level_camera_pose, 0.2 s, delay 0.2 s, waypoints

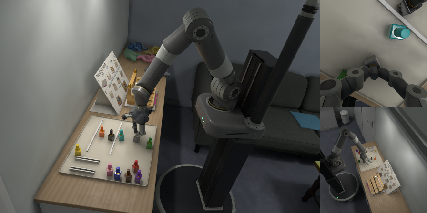R -15 831 930, -3 100 4, -49 -5 87, 12, tips 0 -18 177, 30 125 157, 0 17 179, -30 124 157. Base. Camera 1687, 8 57 82, 99 -13 0
R496708483497600504451495587012t500500500i500500500m500500500r500500500 B500500500

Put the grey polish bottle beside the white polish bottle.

R496694485497600504452495587000t500512494i500491507m500482491r500492507
